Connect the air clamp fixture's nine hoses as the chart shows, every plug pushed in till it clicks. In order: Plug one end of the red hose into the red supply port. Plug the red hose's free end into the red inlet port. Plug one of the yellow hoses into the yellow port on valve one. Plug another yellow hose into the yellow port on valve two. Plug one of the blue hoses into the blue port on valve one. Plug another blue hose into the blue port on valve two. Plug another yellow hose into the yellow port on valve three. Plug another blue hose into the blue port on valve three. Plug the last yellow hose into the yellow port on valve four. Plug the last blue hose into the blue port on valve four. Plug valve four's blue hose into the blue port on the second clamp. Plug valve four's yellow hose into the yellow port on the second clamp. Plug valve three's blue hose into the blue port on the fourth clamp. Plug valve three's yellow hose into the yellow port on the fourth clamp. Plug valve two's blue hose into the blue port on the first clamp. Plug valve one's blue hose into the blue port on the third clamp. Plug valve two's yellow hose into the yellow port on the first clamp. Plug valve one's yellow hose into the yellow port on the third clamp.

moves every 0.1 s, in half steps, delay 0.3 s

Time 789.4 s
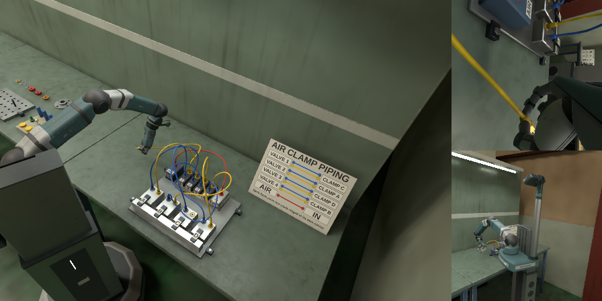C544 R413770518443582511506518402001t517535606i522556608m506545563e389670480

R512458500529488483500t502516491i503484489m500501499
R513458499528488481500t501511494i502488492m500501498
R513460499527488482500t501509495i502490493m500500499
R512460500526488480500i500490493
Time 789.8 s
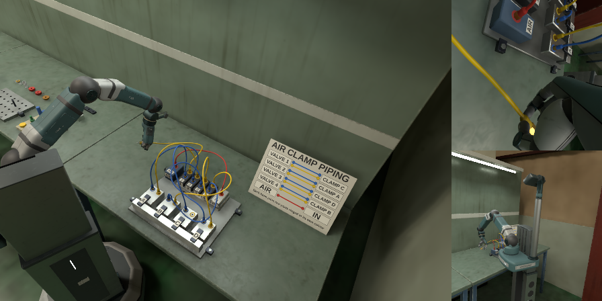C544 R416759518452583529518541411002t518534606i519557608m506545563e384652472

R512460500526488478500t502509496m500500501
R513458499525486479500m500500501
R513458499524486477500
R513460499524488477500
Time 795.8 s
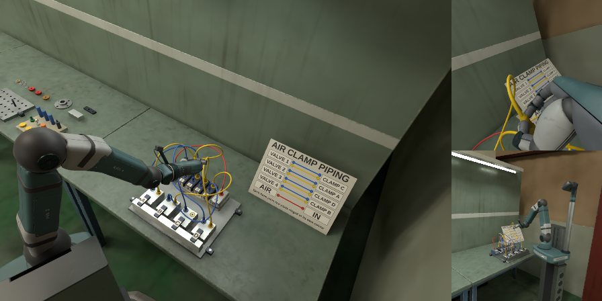C544 R488706442512550586599495489002t518534606i519557608m506545562e410618360

R510598473480500502500
R522596478480500502500t501511494i503487492
R522594483482500501500t501514493i503486490
R519590485485500502500t501516492i504484489
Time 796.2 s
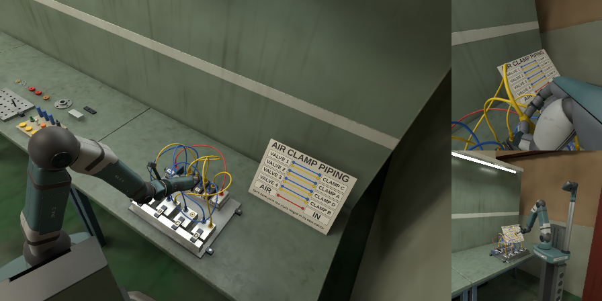C544 R482725434510560580599494492002t518534606i519557608m506545562e415620364

R515586487488500503500t501518490i504482487
R512582489491500501500t502520488i505481486
R507578492496500500500t501516491i504484489
R504572495496500500500t501512494i503487492m500500499
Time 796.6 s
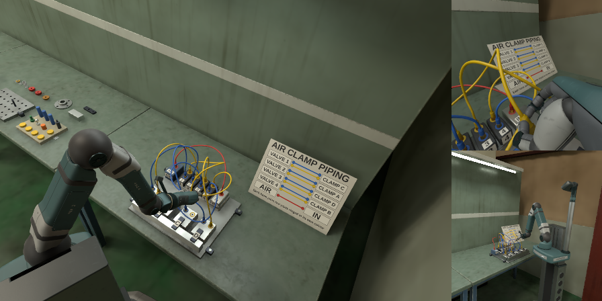C544 R487746431509569572600495493002t518534607i518556608m506545562e429629374

R504560495t501511495i502490495
R502546496t501513493i503488493
R501524497t501515492i503486491
R501508497t502517490i504484489m500500501
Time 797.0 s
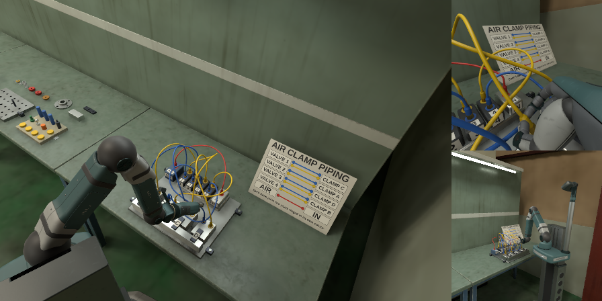C544 R488763429508572569600495494001t518534606i519556608m506545562e441641382

Rt502519489i504482488
Rt503521487i505480486
Rt503522486i505479485
hold
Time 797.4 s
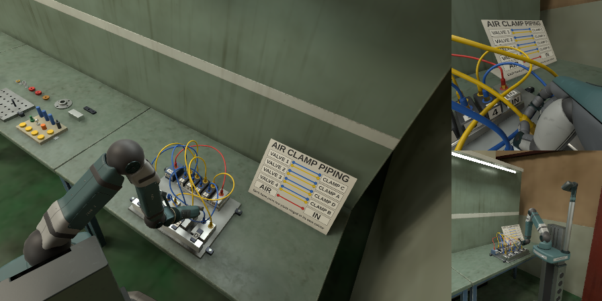C544 R488767429509572569600494494001t518534606i518556608m506545562e445646385

Rt503523486i505479484
hold
hold
R500502500509504499500
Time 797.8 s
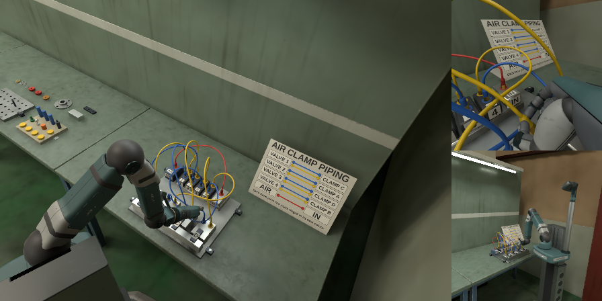C544 R488767429509572569600494493001t518534607i519556609m506545562e445646384

R500504500516508500500
R500506500522510499500
R500506500530512496500
R500508500535512496500
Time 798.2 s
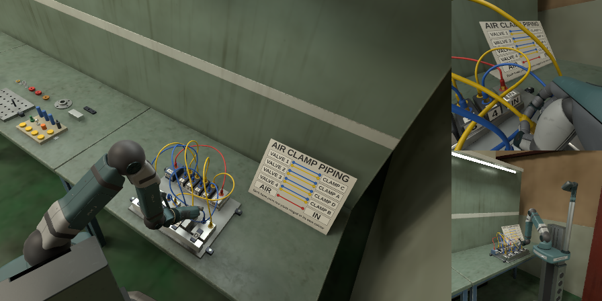C544 R488767429510569571599494491001t517535607i519556609m506545562e445647385

R502508499535512496500
R501508497533510497500
R501508497531508498500
R502508499525506499500
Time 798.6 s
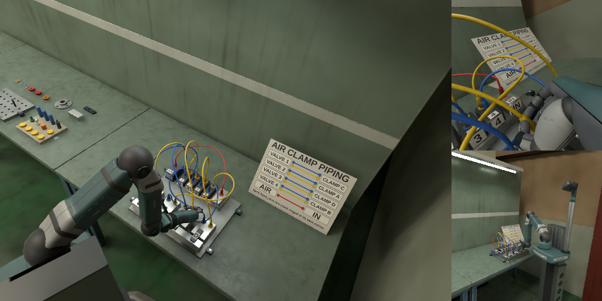C544 R489768430518552583598495482000t517535606i519556609m506545562e450655389

R500508500519504501500
hold
hold
R502504499504502502500
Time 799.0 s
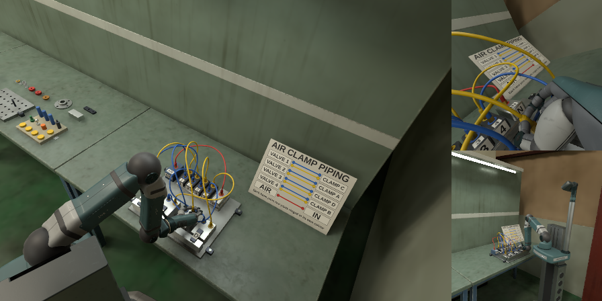C544 R489768430523535591597496477000t517535606i519556609m506545562e454665392

hold
hold
hold
hold
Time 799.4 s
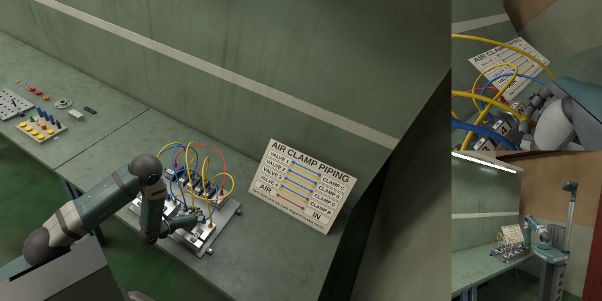C544 R489768430523533592597497476000t517535606i519556609m506545562e455667392

hold
R499506503505502509500
R499510505508502514500
R500512504507502512500
R501514502505502509500
R500514500
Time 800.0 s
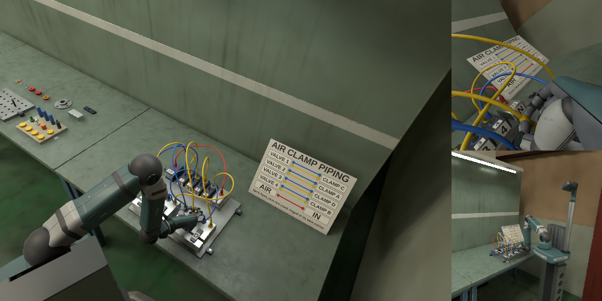C544 R489769430523532592597500476000t517535606i519556609m506545562e455667392

R500514500
hold
R500508500
hold
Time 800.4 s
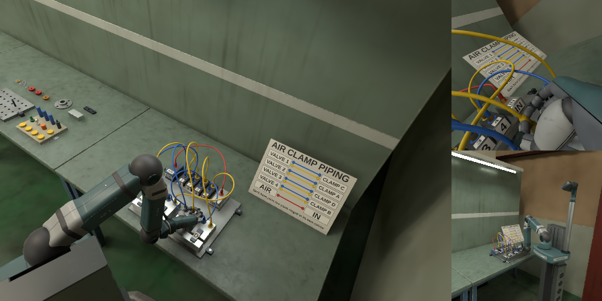C544 R489770431522531592597504475000t517535606i519556609m506545562e455668393

hold
hold
hold
hold
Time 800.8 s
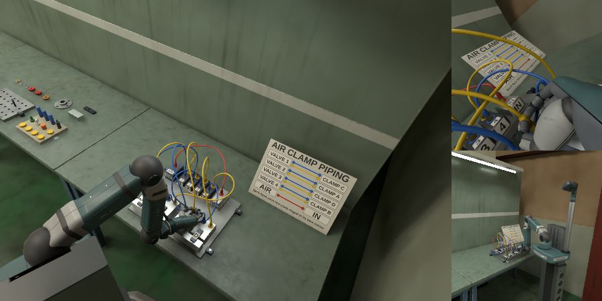C544 R489771431522530593597505475000t518535607i519556609m506545562e455669393

hold
Rt502519489i504482487
R498504501498500501500t501515492i503485490
R497504499492498502500t501512493i502488492
R499504498484498505500t501510495i502489494
R500502496477496504500t500509495i501491494
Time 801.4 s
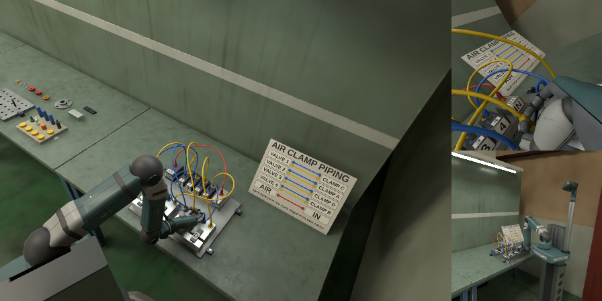C544 R489771431522530593597505475000t518535607i519555609m506545562e455669393

R500502496471492505500t500509496i500492495
R500502496466490506500t500508496i500492495
R499502494466490508500
R499502494467490507500t499507497i500493496
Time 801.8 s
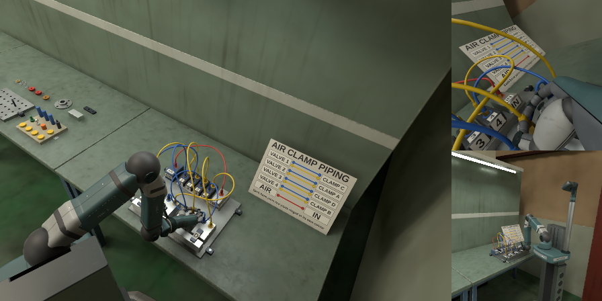C544 R489771430520541589597505476001t519534607i520556609m506545562e454663392

R497502495470488508500
R498502497476490507500
R498502497484492505500
R499504498490496503500
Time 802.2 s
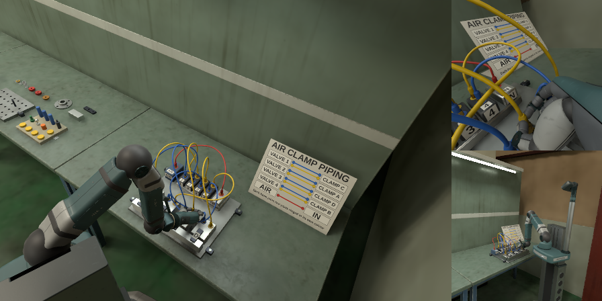C544 R489772429510564576598504483002t519533607i519556609m506545562e449653387

hold
Rt500507497i501493496
hold
Rt500509496i501491495m500500501
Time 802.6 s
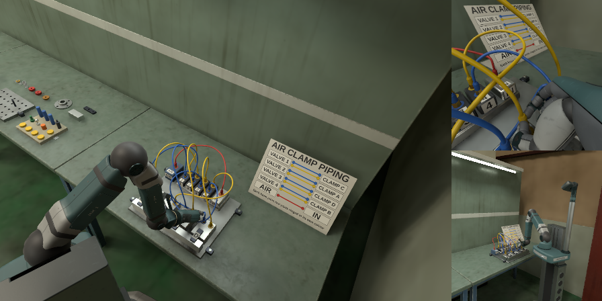C544 R488772428505571570599506487002t518534607i519556610m506545562e447648385

R499506498t501515492i503485490m500499502
R498510497499498498500t502522487i505480485
R498514497498496492500t502523486i505479484
R497516499498492485500m500500499
R499516503499492482500m500501499
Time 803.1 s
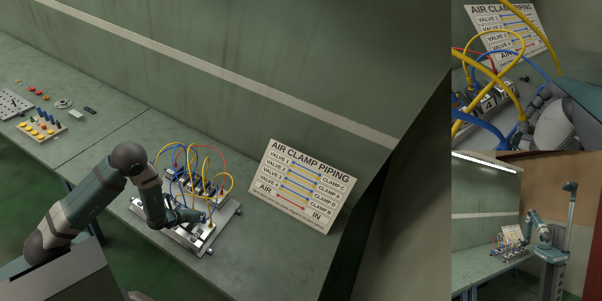C544 R489772428505572570599506487002t518534607i518556609m506545563e447648385

R499518503497492483500i505479484
R502520503497492483500
R502522503497492483500
R500522504497494488500
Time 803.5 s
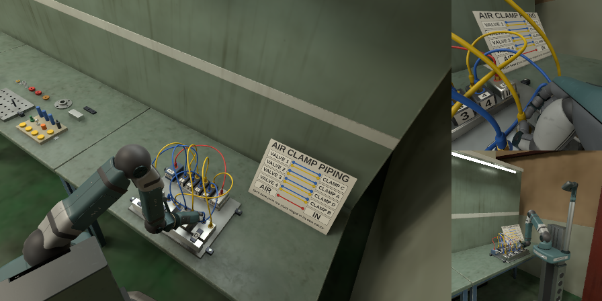C544 R488774427509571569599496491001t519534607i518556609m506545563e449652387

hold
hold
R503508505m500500499
R503502505t501518491i504483488m500499501
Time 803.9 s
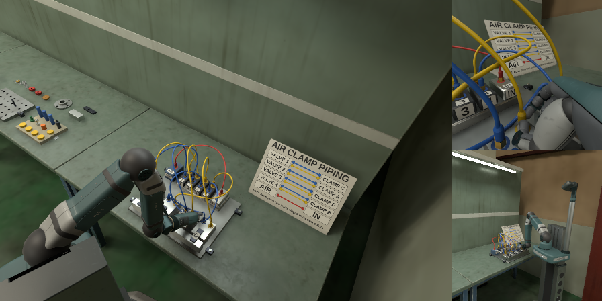C544 R488776427514571569599485496001t519534606i518556609m506545563e452657388

Rt499506498i501496494m500499505
R503502505t498495500i499508498m500499510
Rt498492501i499510499
Rt498491501i498511500m500500505
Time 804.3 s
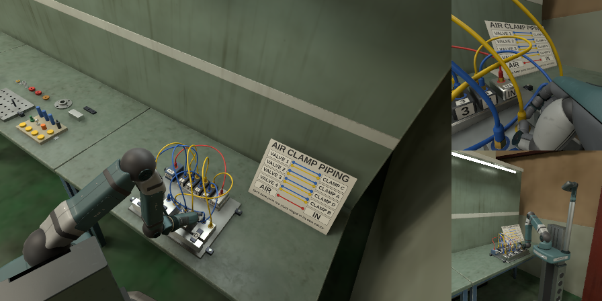C544 R488775427514571569599484496001t519534606i518556609m506545563e451657388

Rt499492502i499509500m500500502
Rt499495501m500500502
hold
hold
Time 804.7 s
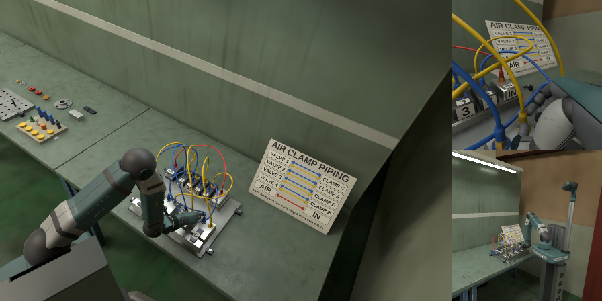C544 R489776427514571569599484496010t518529606i517565608m506544572e451657388

hold
Ri500500501
R498496497t499499500i500499501
R494480482502502499500i500498501
R494456473503504498500t498499500i500498500
R496428477503504498500t499500500
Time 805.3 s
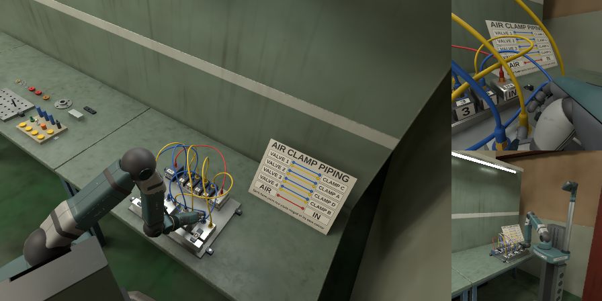C544 R489776427514571569599484496016t518526607i517570607m506544574e451657388

R498410485t500502500i500499500
R498400492t501502500
R499394498
R500394507497498499500
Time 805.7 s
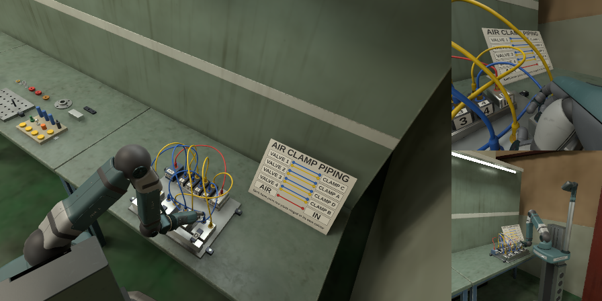C544 R488766423516570569598483494016t516525607i517568608m506544574e448648384

R496394514497496499500
R490394515497494499500
R483394514499494498500
R475396512499492498500
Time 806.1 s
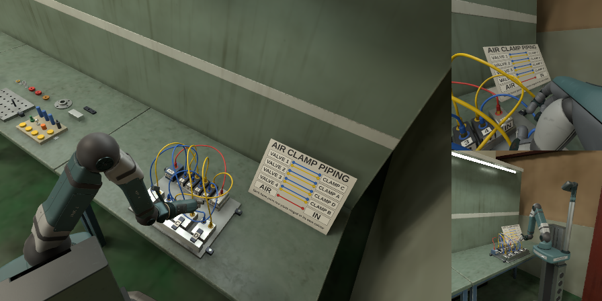C544 R488744423517571569598483494014t517527607i517567608m506544574e431629372

R468402512497492499500
R452408514496488498500
R437418518495484496500
R426432529494478497500
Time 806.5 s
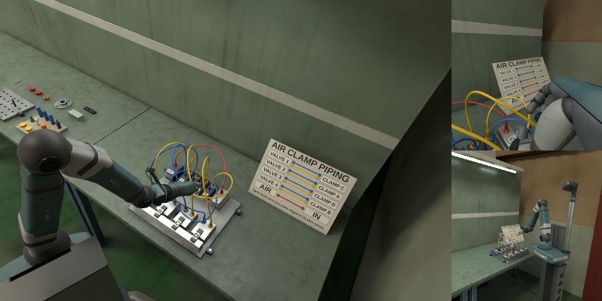C544 R484721425514571568598482498013t517527607i517567608m506544574e409618357

R421448543493474495500
R417468557494470494500
R414482563494468494500
R409492562493466492500
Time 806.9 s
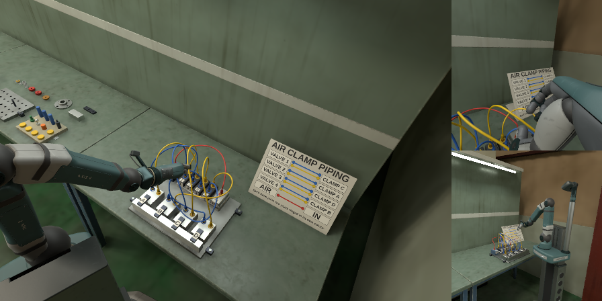C544 R473704428510573567598480508013t517527607i517567608m506544574e390615343

R402498559493466492500
R399504553494466494500
R396506548494466494500
R396512544496466493500
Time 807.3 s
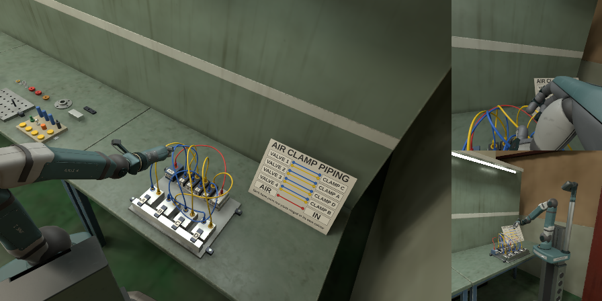C544 R453698440497577564591475534013t517527607i517567608m506544574e387616337

R397520541496466493500t499492500i499507500
R397528545496466493500
R401534548498466492500i499506499
R401542541498468492500
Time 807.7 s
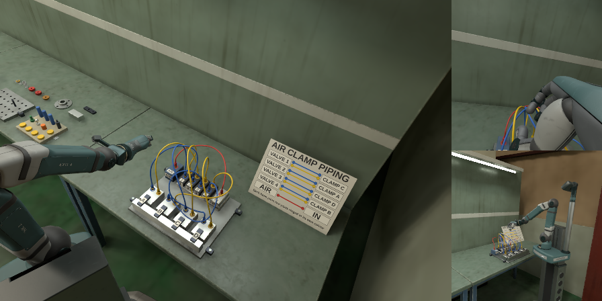C544 R432699449487580558578472556013t517527607i517567608m506544574e388616335

R401548532498468492500
R401554525498470492500
R404560521499472494500
R405562520499472494500
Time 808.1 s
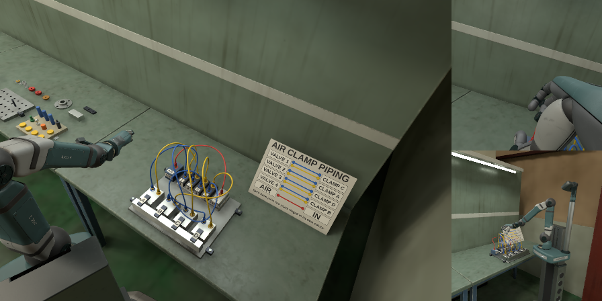C544 R412706458480583551561470573025t516519607i516574607m506544574e392615343

R404564518500472493500
R404562514500472493500
R405564511500472493500
R406564506500474493500
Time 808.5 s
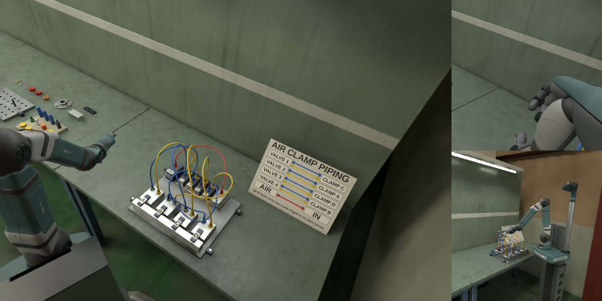C544 R392718462475586545542468585025t516519607i516574607m506544574e393616357

R408564500500474493500
R414560499500476493500
R426554499501480495500
R443542501500484496500
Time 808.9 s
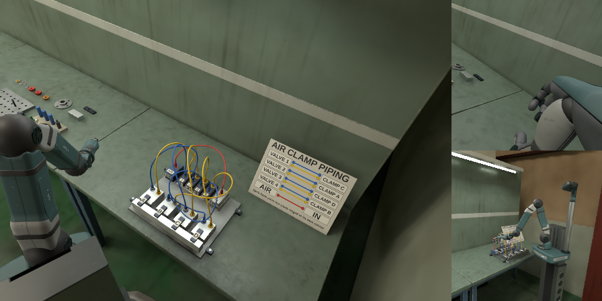C544 R373731464472587540522466591025t516519607i516574607m506544574e390620373

R460528502501490497500
R478514501
R493504500500498500500
hold
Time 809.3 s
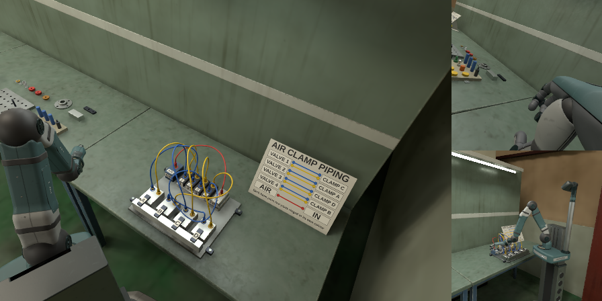C544 R358742464471589535506465594025t516519607i516574607m506544574e383626385

hold
hold
hold
R499502498
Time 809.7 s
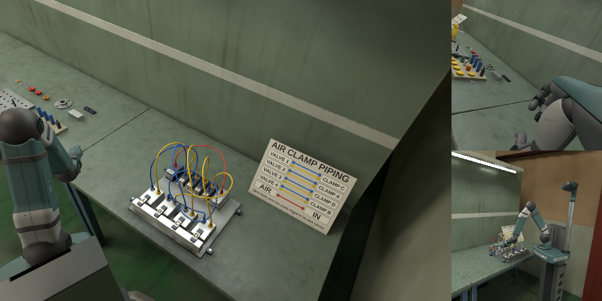C544 R355744465470589535503465593025t516519607i516574607m506544574e382627387

hold
hold
hold
hold
hold
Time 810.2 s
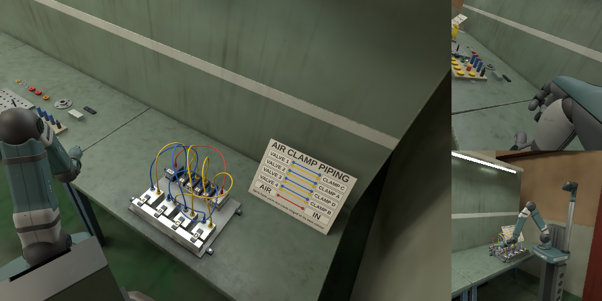C544 R355744464470589535503465593025t516519607i516574607m506544574e382627387

hold
hold
hold
hold
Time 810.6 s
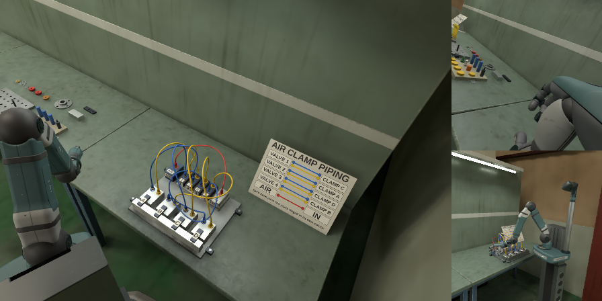C544 R355744464470589535503465593025t516519607i516574607m506544574e382627387

hold
hold
hold
hold
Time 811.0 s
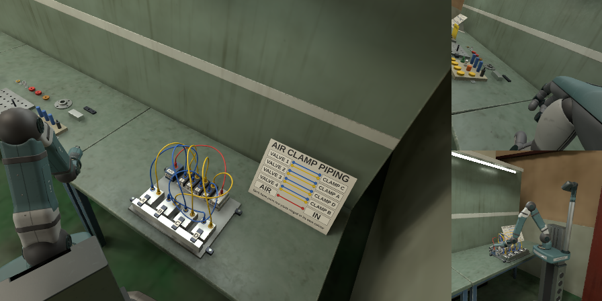C544 R355744464470589535503465593025t516519607i516574607m506544574e382627387

done
